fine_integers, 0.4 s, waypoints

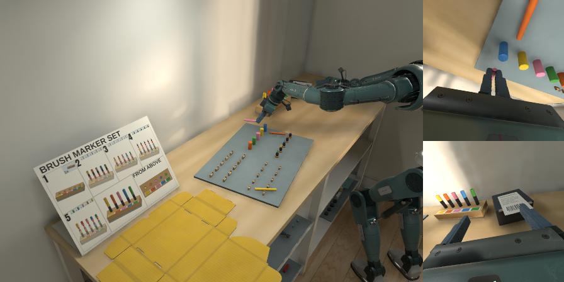R 654 209 108, 67 72 -18, 73 -68 0, 110. L 421 668 64, 25 40 -88, -85 52 0, 9. Base. Camera -836 1264 795, 82 -23 -53, -27 -96 0
65373,20942,10821,-19137,-8332,-15959,11000,42125,66839,6381,-13149,23434,3286,869,0,0,0

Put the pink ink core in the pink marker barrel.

65377,20947,10802,-19141,-8333,-15955,11000,45095,63618,10228,-19045,22393,2341,0,1,0,0
